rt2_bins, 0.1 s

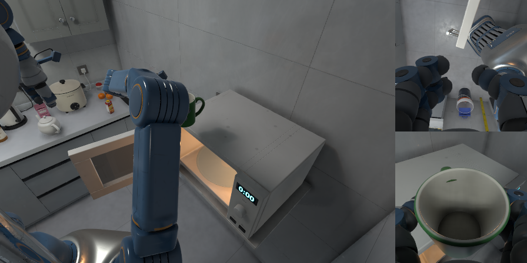R 464 -192 1476, 6 -94 -34, -100 -6 0, 70, tips 0 -46 116, 15 46 117, -15 46 117. L 349 175 1553, 9 -6 -99, -57 -82 0, 23, tips 0 24 116, 15 -22 117, -15 -22 117. Camera -121 -284 1866, 76 5 -65, 8 -100 1

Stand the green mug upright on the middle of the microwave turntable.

0 116 141 123 128 127 117 133 128 128 128 128 128 128 128 128 128 128 128 128 128 128 128 202 128 128 128 128 128 128 128 128 128
